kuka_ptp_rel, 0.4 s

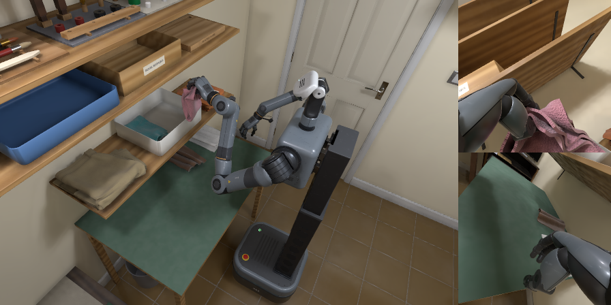R joints 6 89 -41 111 109 -28 -53, 429 -364 95, 1 0 -100, 58 81 0, 36, tips 17 20 124, 26 73 124, 6 73 124, -15 73 121. L joints 41 14 -26 125 -12 -67 35, 595 20 614, 82 -24 -53, -51 14 -85, 6, tips 10 -27 123, 24 -47 124, 6 -52 127, -13 -49 121. Torso joints 746. Base. Camera -58 998 1365, 29 -64 -71, -88 -47 7

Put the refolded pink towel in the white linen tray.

R: PTP_REL {A1 0.02, A2 0.07, A3 -0.06, A4 0.14, A5 -0.15, A6 0.08, A7 0.19}
R: GRIP(36.8)
L: PTP_REL {A1 5.79, A2 -1.12, A3 2.69, A4 -14.24, A5 0.00, A6 7.95, A7 1.22}
L: GRIP(0.0)
